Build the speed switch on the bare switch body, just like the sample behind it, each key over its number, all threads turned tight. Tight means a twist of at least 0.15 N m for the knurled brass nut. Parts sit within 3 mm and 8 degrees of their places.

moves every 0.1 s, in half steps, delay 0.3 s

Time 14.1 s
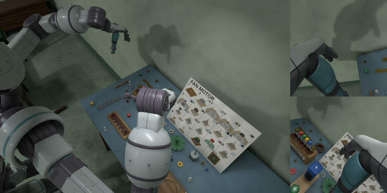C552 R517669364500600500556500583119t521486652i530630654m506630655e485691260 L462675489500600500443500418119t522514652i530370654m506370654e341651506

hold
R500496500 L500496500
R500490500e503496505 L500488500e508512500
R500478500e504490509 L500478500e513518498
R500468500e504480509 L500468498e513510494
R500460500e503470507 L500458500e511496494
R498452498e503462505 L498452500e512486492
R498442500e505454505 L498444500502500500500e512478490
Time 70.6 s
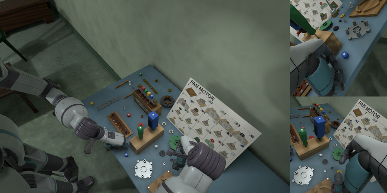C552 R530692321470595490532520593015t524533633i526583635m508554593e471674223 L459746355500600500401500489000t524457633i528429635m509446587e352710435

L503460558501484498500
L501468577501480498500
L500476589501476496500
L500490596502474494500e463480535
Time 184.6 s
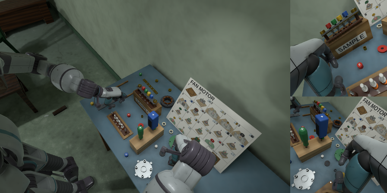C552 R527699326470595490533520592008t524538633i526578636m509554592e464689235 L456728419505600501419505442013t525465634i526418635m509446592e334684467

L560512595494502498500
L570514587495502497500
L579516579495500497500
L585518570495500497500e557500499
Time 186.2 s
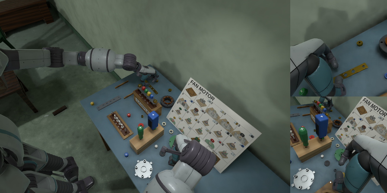C552 R527699326470595490533520592008t524538633i526578636m509554592e464689235 L507743470508599487417499445013t525465634i526418635m509446592e365678468

hold
L501504498
L501508498
L502512497
L501512498
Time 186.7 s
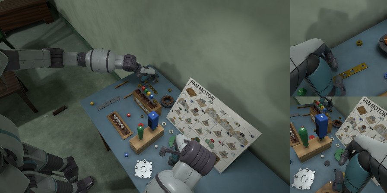C552 R527699326470595490533520592008t524538633i526578636m509554592e464689235 L507743470508599488417500445013t525465634i526418635m509446592e365678468

L502512497
L500512497500498500500
L500512497
L500512500
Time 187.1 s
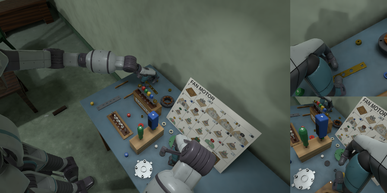C552 R527699326470595490533520592008t524538633i526578636m509554592e464689235 L508745469508599488417500445013t525465634i526418635m509446592e365679467

L500510500
L500510500
L501510498
L501510498
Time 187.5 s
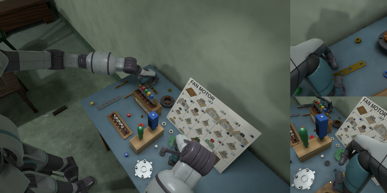C552 R527699326470595490533520592008t524538633i526578636m509554592e464689235 L508748469508599488417500444013t525465634i526418635m509446592e366680466

L500510500
L500500500
Lt499500500
hold
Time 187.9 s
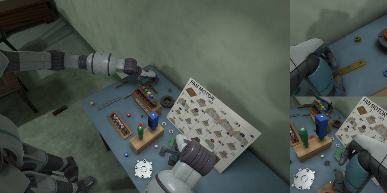C552 R527699326470595490533520592008t524538633i526578636m509554592e464689235 L508750469508599488417500444013t524465633i526418635m509446592e366681466

hold
hold
Lt500501500
Lt500500501i500501500
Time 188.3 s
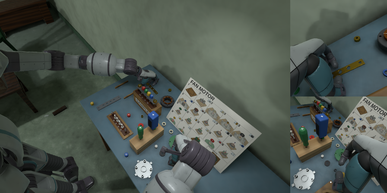C552 R527699326470595490533520592008t524538633i526578636m509554592e464689235 L508750469508599488417500444013t524465633i526418635m509446592e366681465

L499500502t500496500i500504500
Li500505500
Lt500496500
Li500505500
Li500505500
Lt500499500
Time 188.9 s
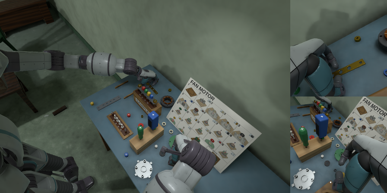C552 R527699326470595490533520592008t524538633i526578636m509554592e464689235 L508750469508599488417500444008t524462633i526422635m509446592e366681466

Lt500497500i500505500
Lt500496500i500499500
Lt500500499i500501500
Lt501497498i501503498m500500499
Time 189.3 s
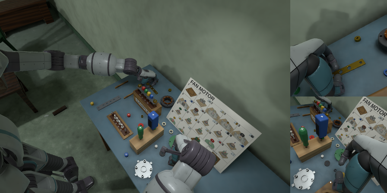C552 R527699326470595490533520592008t524538633i526578636m509554592e464689235 L508749469508599488417500444003t524460633i527427635m509446592e366681466

Lt501496497i501507497m500501496
Lt501493497i501508496
Lm500500496
Lt501492497m500500496
L500494500m500500496
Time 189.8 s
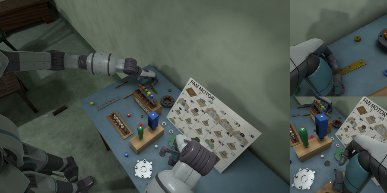C552 R527699326470595490533520592008t524538633i526578636m509554592e464689235 L508750469508599488417500444003t524460633i527427635m509446590e366681466

L500486500m500500496
L500476500m500500496
L500468500
L497450498m500500496
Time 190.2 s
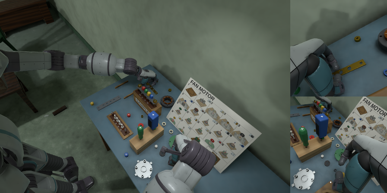C552 R527699326470595490533520592008t524538633i526578636m509554592e464689235 L508749469508599488417500444003t524460633i527427635m509446585e366681466

L496430495
L489416487
L480416480m500498499e481472526
L469418471e477472525
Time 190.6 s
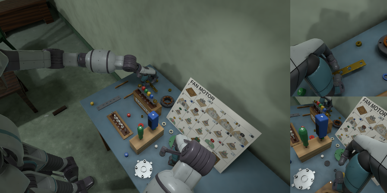C552 R527699326470595490533520592008t524538633i526578636m509554592e464689235 L507741469509599488417501444003t524460633i527427635m509446581e365679467

L464420467e475474524
L462422460500500503500
L459428458
L459428454
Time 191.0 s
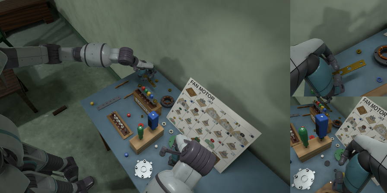C552 R527699326470595490533520592008t524538633i526578636m509554592e464689235 L503724464509599488417501444004t524460633i527427635m509444579e361674472

L455432453500500503500
L451444445
L447460437500498503500e479490509
L444480430
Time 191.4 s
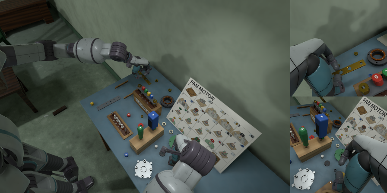C552 R527699326470595490533520592008t524538633i526578636m509554592e464689235 L494709456509599489417501444004t524460633i527427635m509444579e356671475

L445494426500500503500
L447510423502500504500
L450520422
L455530421
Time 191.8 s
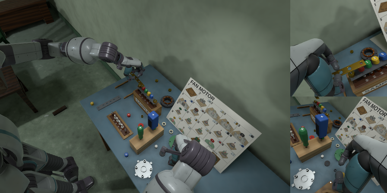C552 R527699326470595490533520592008t524538633i526578636m509554592e464689235 L483702444508599490418501443004t524460633i527427635m509444579e351669477

L458536421500500503500e496528482
L463540422500498503500e501530478
L464542423500498503500
L467542422
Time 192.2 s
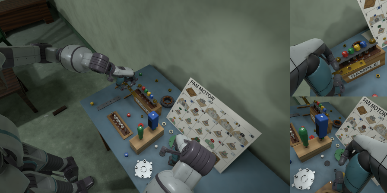C552 R527699326470595490533520592008t524538633i526578636m509554592e464689235 L473706428507599491418501443004t524460633i527427635m509444579e348674474

L470544422500500503500
L473546421503500502500
L473550424e510540463
L477552429e506538465
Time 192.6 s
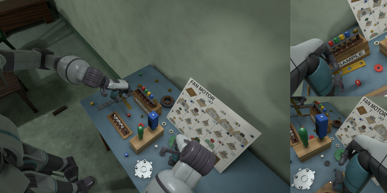C552 R527699326470595490533520592008t524538633i526578636m509554592e464689235 L466714413506599492419500442004t524460633i527427635m509444579e347681469

L480552439500500503500e503534465
L485546455e501528471
L491534471e498518482
L495520487e497510490
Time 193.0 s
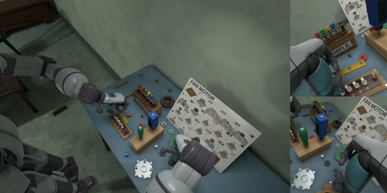C552 R527699326470595490533520592008t524538633i526578636m509554592e464689235 L461724398505600494419500442004t524460633i527427635m509444579e348689462

L499506494e498504496
hold
hold
L499504502497498498500
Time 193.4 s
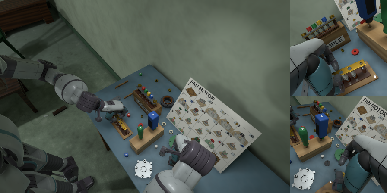C552 R527699326470595490533520592008t524538633i526578636m509554592e464689235 L459731393504600494419500442004t524460633i527427635m509444579e348694457

L498508503493496495500
L498512503492496494500
L499510502495496494500
L499506502496496495500
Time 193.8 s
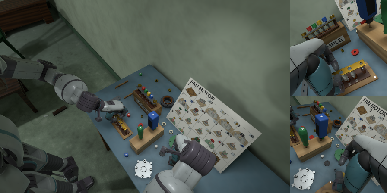C552 R527699326470595490533520592008t524538633i526578636m509554592e464689235 L459731393505600492419500441004t524460633i527427635m509444579e348694457

hold
hold
hold
hold
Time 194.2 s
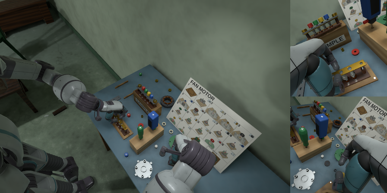C552 R527699326470595490533520592008t524538633i526578636m509554592e464689235 L459733393509599489421500439004t524460633i527427635m509444579e344694457

hold
L500502497500502500500
L501504498
L500506500
L500506500
L500506500
L500506500
